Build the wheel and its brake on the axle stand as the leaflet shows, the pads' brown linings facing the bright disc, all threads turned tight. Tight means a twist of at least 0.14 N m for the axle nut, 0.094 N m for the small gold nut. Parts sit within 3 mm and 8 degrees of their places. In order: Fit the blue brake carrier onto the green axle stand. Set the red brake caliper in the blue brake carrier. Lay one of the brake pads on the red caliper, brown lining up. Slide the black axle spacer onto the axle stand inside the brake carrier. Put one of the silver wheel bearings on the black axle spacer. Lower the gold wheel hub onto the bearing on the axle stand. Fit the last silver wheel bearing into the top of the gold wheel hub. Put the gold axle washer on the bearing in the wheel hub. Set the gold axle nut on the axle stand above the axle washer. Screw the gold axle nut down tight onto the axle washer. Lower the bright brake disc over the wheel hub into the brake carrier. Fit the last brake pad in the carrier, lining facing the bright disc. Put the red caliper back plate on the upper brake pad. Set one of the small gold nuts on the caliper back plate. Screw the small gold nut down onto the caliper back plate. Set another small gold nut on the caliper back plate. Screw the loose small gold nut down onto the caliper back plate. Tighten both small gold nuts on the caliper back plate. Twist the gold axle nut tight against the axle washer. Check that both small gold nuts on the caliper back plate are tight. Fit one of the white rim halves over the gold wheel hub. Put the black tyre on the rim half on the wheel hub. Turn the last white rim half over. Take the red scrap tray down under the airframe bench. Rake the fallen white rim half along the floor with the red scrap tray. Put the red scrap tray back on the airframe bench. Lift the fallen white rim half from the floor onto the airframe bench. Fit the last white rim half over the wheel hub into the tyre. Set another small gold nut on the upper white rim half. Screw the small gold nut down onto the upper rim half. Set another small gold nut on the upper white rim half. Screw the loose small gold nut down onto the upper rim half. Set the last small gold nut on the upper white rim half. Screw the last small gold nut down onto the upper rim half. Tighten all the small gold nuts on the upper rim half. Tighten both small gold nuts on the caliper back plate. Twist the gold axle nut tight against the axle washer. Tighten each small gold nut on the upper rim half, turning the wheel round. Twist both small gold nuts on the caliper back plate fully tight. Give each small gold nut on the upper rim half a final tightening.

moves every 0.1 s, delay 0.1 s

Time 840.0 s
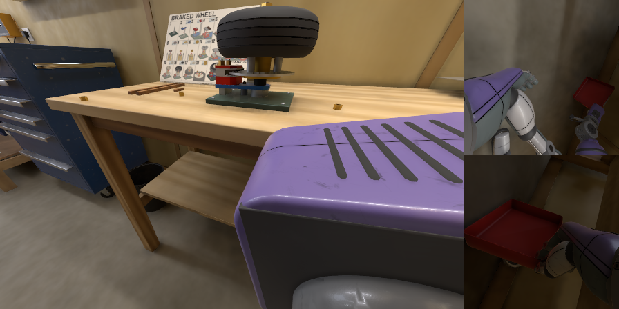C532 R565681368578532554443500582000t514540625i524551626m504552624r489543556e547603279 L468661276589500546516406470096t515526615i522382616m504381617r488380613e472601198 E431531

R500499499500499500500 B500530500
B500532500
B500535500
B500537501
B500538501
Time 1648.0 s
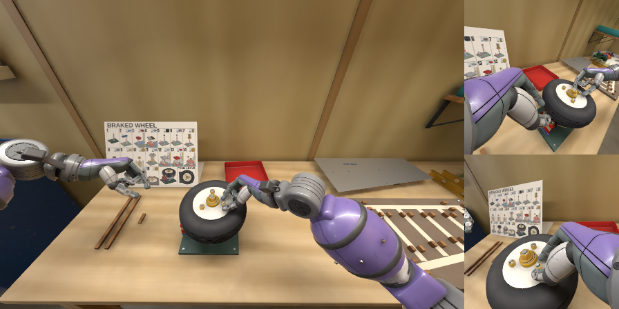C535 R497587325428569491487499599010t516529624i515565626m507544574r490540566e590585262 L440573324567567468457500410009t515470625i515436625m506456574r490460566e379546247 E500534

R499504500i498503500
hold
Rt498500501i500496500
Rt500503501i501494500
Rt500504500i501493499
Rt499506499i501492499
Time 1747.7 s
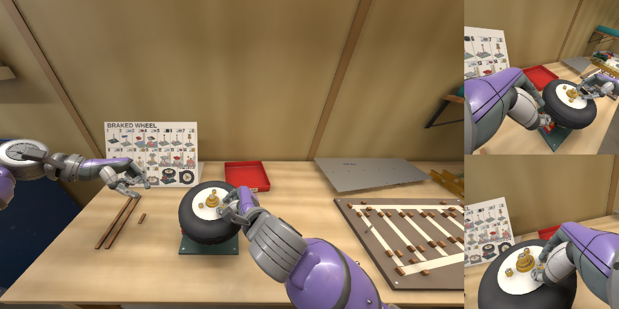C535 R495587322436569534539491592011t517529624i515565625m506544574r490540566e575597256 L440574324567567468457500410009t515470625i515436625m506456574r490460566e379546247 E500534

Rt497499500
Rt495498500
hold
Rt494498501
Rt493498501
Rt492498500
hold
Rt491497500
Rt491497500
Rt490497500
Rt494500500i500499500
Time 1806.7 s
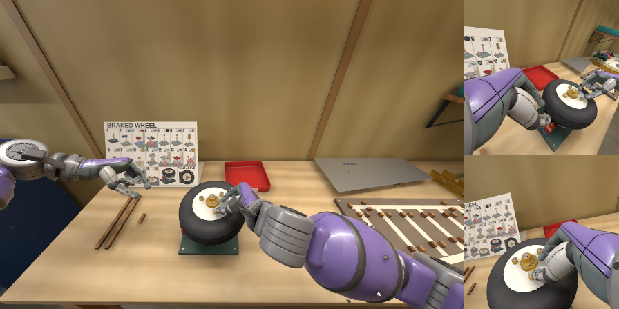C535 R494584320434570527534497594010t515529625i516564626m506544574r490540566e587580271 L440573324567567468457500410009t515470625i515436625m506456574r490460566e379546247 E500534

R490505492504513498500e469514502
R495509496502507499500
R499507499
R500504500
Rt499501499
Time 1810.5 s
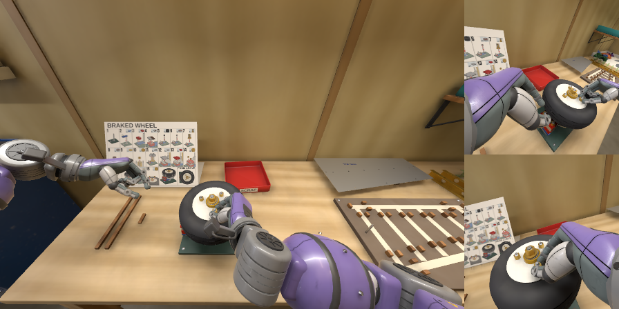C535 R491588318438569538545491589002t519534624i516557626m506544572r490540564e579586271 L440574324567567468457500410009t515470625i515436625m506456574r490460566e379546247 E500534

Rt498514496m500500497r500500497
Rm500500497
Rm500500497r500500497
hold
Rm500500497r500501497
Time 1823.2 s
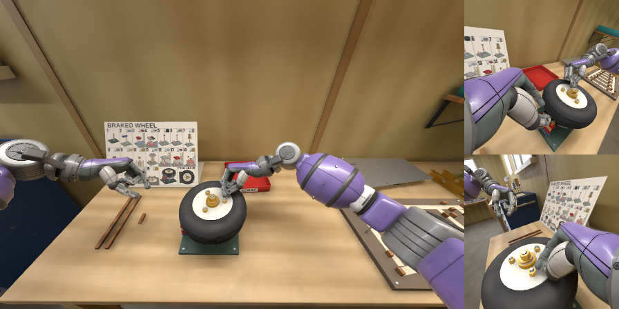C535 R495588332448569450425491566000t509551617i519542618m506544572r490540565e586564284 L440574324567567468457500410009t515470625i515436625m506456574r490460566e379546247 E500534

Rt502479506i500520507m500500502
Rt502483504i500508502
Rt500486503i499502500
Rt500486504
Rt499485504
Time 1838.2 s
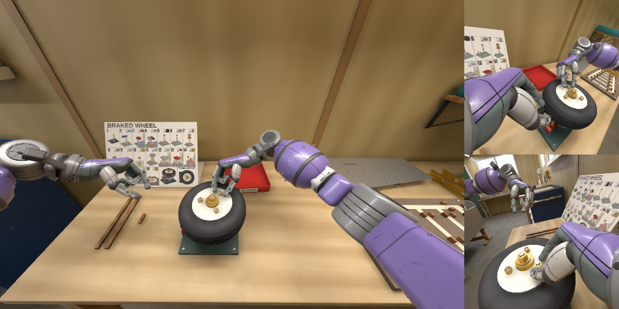C535 R493588336466569436408492539008t519530625i515564625m506544574r490540566e566560295 L440574324567567468457500410009t515470625i515436625m506456574r490460566e379546247 E500534

Rt496506499i500496500
Rt496506499i500496500
Rt496501499
Rt496507498i500494498m500500499
Rt497514495i502487495m500500497r500500497
Rt498520493i503483493
Rm500500497r500500497
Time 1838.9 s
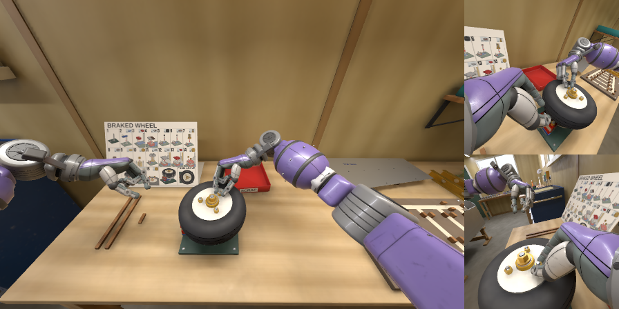C535 R492588336466569436408491539001t520535625i516558625m506544573r490540565e566561295 L440574324567567468457500410009t515470625i515436625m506456574r490460566e379546247 E500534

Rm500500497r500500497
Ri503485494m500500497
Rm500500497r500500497
hold
Rm500500497r500501497
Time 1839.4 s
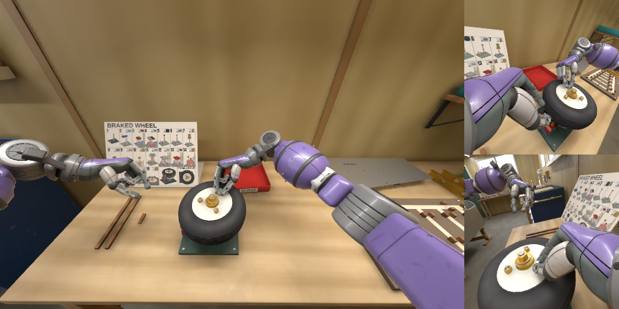C535 R492588336466569436408491539000t518539623i517555624m507544568r490540560e566561294 L440574324567567468457500410009t515470625i515436625m506456574r490460566e379546247 E500534

R499502499500501500500
R500502499501504500500m500500497r500501498
R500503498500507499500t499516494m500500497r500501499e517504494
R501504498500510499500r500501499
R501505498500511500500t496512495m500501498r500501499
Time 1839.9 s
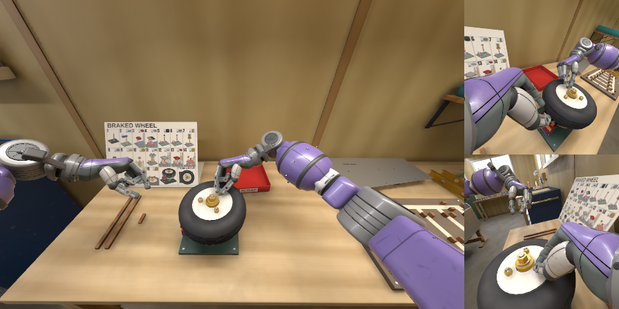C535 R493587336463569438411491544000t520542623i518554624m507544564r490542557e569561294 L440574324567567468457500410009t515470625i515436625m506456574r490460566e379546247 E500534

R501506498500513500500t495511495
R502505500500513500500
R502505500
R501505501500503499500t493496503i498507502m500498512r500498510
hold
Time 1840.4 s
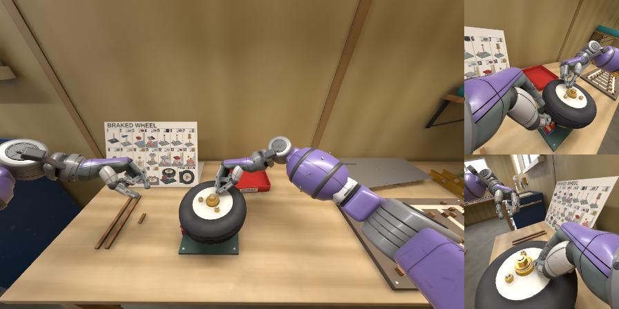C535 R492587335451569446420491560000t522545621i518552624m507545562r490543556e579564289 L440573324567567468457500410009t515470625i515436625m506456574r490460566e379546247 E500534

R501506501t493498502
Rt494500500i499501501
Rt496508496i500494498m500500498r500500498
Rt497515493i502488495m500500497r500500497
Rt498510496i501493497m500500499r500500499
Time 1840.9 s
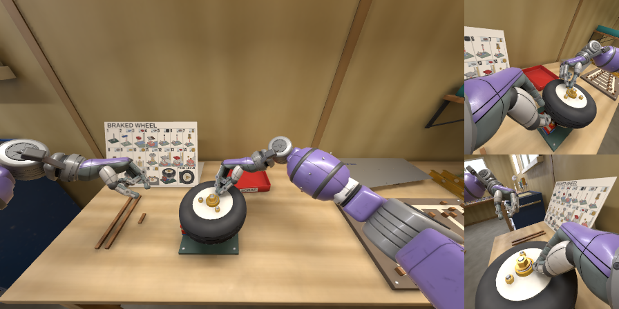C535 R492587336451569447421491560000t520542624i517553624m507543574r490541565e579564289 L440573324567567468457500410009t515470625i515436625m506456574r490460566e379546247 E500534

R502506501t499501500i500499500m500500502r500500502
R502504502t499498501i499503501
Rt499497501i499504501
R501503502t499497500i499505500
Rt499497500i499505501
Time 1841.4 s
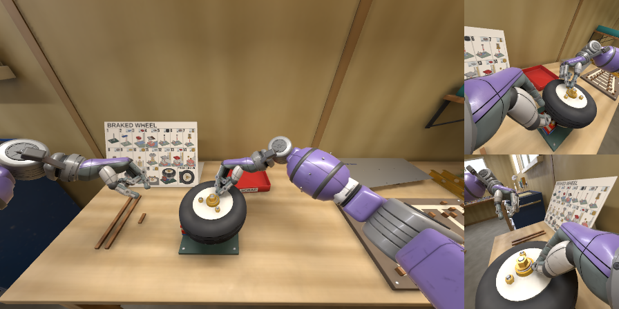C535 R492587335451569446421491560000t521540624i518553623m507543574r490541566e579564289 L440573324567567468457500410009t515470625i515436625m506456574r490460566e379546247 E500534

R501502502t497489500i498512502
Rt495487500i497516502
Rt495490500i497518502
Rt497497500i499507501
Rt497499500i500498500
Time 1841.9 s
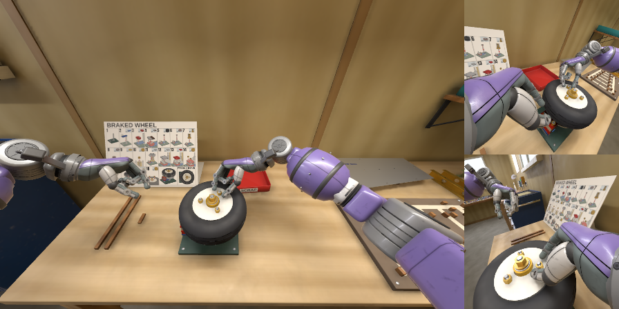C535 R493587335452569446421492560014t518529624i515571625m507543574r490541566e579564288 L440573324567567468457500410009t515470625i515436625m506456574r490460566e379546247 E500534

Rt496499500i500493500
hold
R500501501500498500500t496500500i500497500
R499501502500491500500
R498501502500485500500
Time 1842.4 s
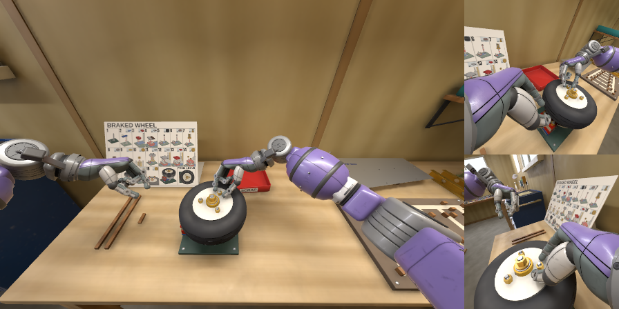C535 R492587336453569445419492559011t517529624i515565625m507543574r490541566e578564289 L440573324567567468457500410009t515470625i515436625m506456574r490460566e379546247 E500534

R497501502500481500500t495499501
R498501502500482500500
R499503501500489500500t495499500
R500505500501495500500
Rt494499500
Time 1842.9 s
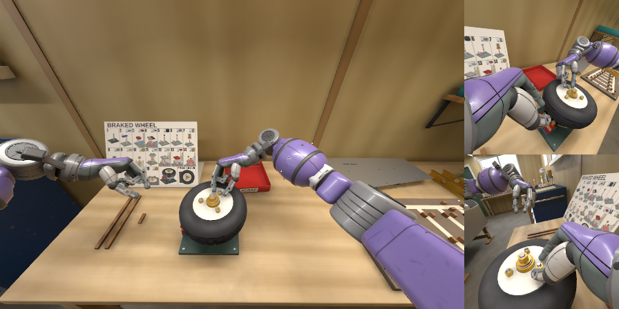C535 R492587336468569435407492537010t517529625i515565626m507543574r490541566e565559295 L440573324567567468457500410009t515470625i515436625m506456574r490460566e380546247 E500534

Rt493498500
hold
Rt492497500
Rt496504500i501495500
Rt497504500
Rt497505500i500494500
R499504500t497506500i500495500
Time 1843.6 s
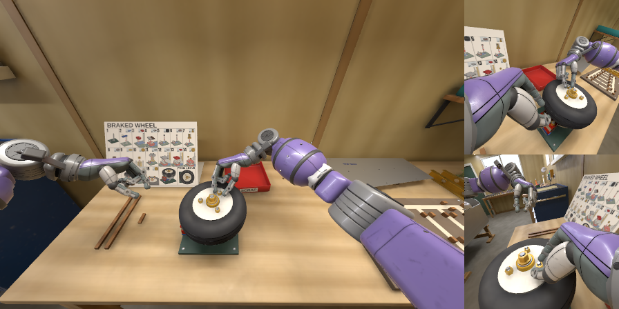C535 R492587336469569435407492535006t518531625i516561626m507543574r490541566e564559296 L440573324567567468457500410009t515470625i515436625m506456574r490460566e379546247 E500534

Ri500499500
hold
Rt496506498i501492498
Rt497510496i502486496m500500497r500500497
Rt497515494i503482494
Ri503484494m500500497r500500497
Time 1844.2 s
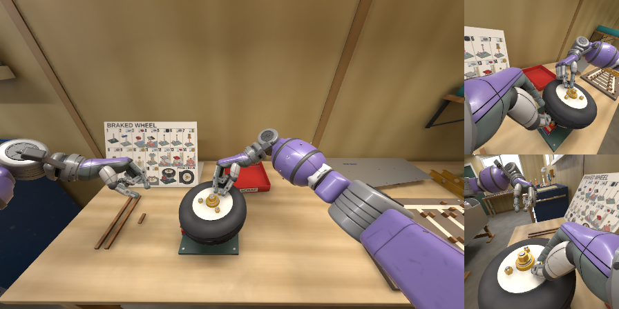C535 R492587336469569435407491536001t519535625i516559626m507543573r490541565e564559296 L440573324567567468457500410009t515470625i515436625m506456574r490460566e379546247 E500534

Ri503484494m500500497r500500497
R500503500m500500497
Rt497515495m500500497r500500497
hold
Rm500500497r500501497
R500503500500502500500
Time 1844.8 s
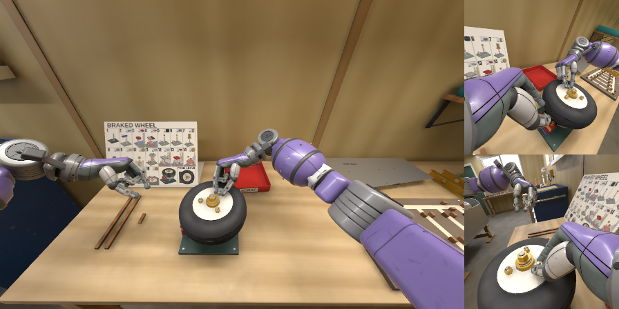C535 R492587336469569435407491536000t519536625i516558626m507543567r490541559e564559296 L440573324567567468457500410009t515470625i515436625m506456574r490460566e379546247 E500534

R501503500500506500500m500500497r500501498
R502503499500511500500
R502503499500517500500m500501498r500501499e532510486
R503504498500521500500
R503504496500524500500
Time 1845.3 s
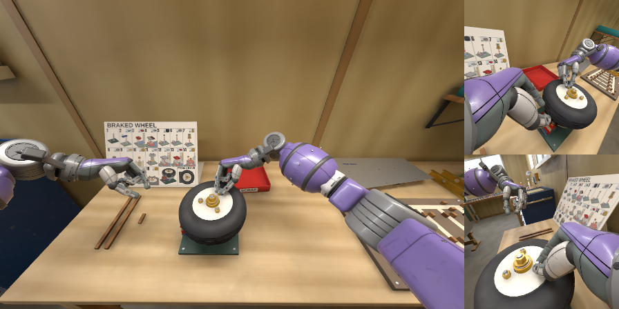C535 R493588336458570442415492552000t518539624i517555625m507544564r490543556e572562292 L440573324567567468457500410009t515470625i515436625m506456574r490460566e379546247 E500534

R502503496500524500500m500501499
R501503496500520500500
R500503497500514501500
R498503497500507501500
hold
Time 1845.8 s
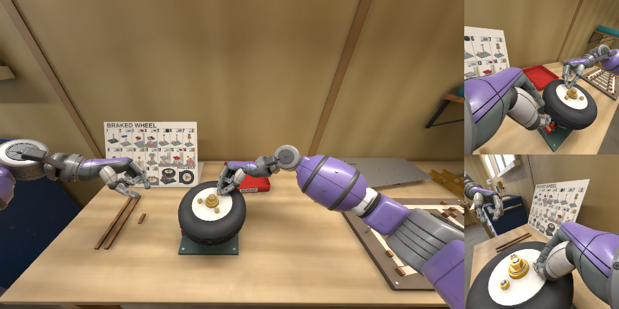C535 R493588336441570459437491577000t516541623i517553624m507545563r490543556e587565283 L440573324567567468457500410009t515470625i515436625m506456574r490460566e379546247 E500534

hold
hold
R497502496t501508497i501491496
R497501495t500502499i500497499m500499501r500500501
R495502494t500495501i499503500m500499502r500499502
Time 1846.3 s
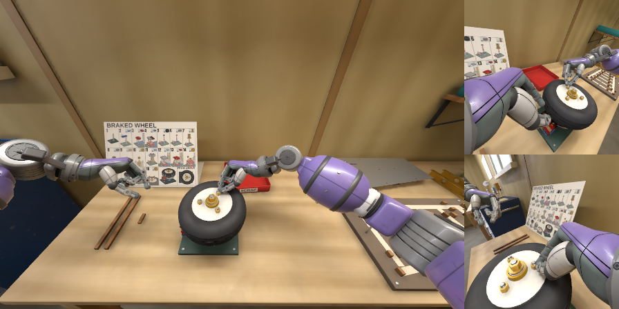C535 R494587336440569460438491578000t515545621i517553624m507546563r490543556e588565283 L440573324567567468457500410009t515470625i515436625m506456574r490460566e379546246 E500534

Rt500492502i500504500m500499503r500499503
R497500497t500492502i500504500r500499502
Rt500494501i500504500
Rt499492501i499505500m500500501r500500501
Rt499490502i499507501m499500502r500499504
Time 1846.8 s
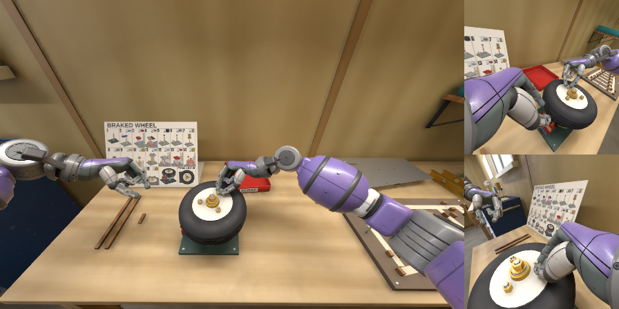C535 R493587336440569460438491578000t516538623i516559624m507544566r490542559e588565283 L440573324567567468457500410009t515470625i515436625m506456574r490460566e379546247 E500534

Rt499489502i499507501r500499505
Rt498489502i499503501m499500502r500499505
Rt498490501m500500502
Rt497492501i500499500m500500502
Rt496494501m500500502r500500501
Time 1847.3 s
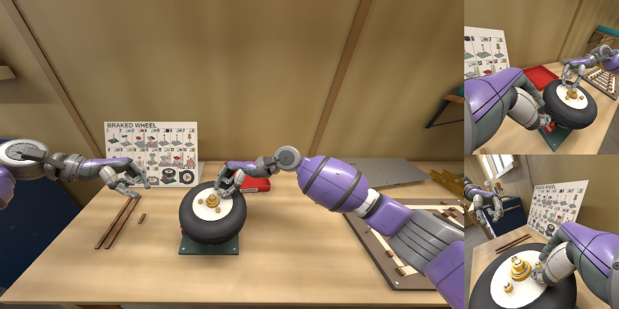C535 R493587336440569460437491577012t517528624i515566626m506544569r490540565e588565283 L440573324567567468457500410009t515470625i515436625m506456574r490460566e379546247 E500534

Rm500500502
Rt495496500m500500502
Rm500500502
Rm500500502
R500499500t495498500m500500502
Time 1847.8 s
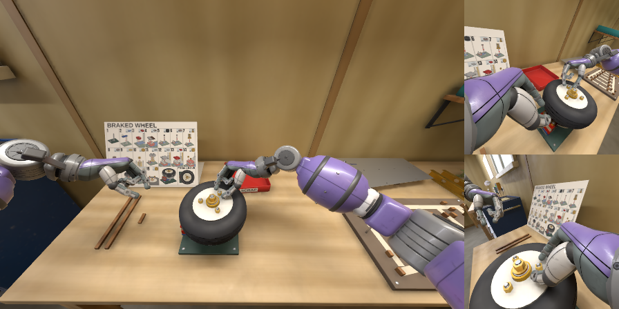C535 R493587336440569460437491577014t517526624i515565626m506544572r490540566e588565283 L440573324567567468457500410009t515470625i515436625m506456574r490460566e379546247 E500534

R500493500t494498500m500500502
R500488501503498497500t495499500
R499487501508494493500t499502500
R498490500511492491500t503504500
R497493499511491490500
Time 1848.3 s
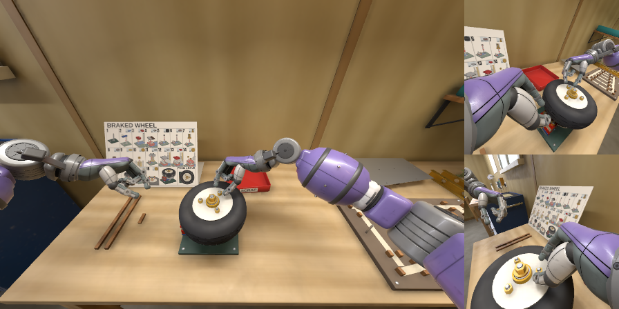C535 R493583336447576462433490573014t512526624i515565626m506544574r490540566e588562285 L440573324567567468457500410009t515470625i515436625m506456574r490460566e379546247 E500534

R498494499511491490500
R498494499512491489500t501501500
R498496499512491489500e495483509
R497496498512490489500
R497495498512490489500
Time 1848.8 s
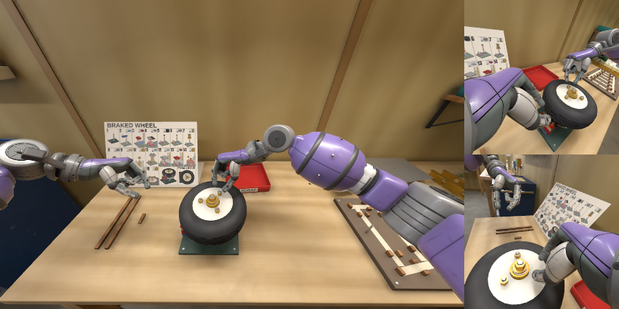C535 R492581336469591472420490559011t515528624i515565626m506544574r490540566e585554290 L440573324567567468457500410009t515470625i515436625m506456574r490460566e379546247 E500534

R498496498512491490500
R498495499512491490500
R498496498512490489500
R498496498512491489500
R498496498512491490500
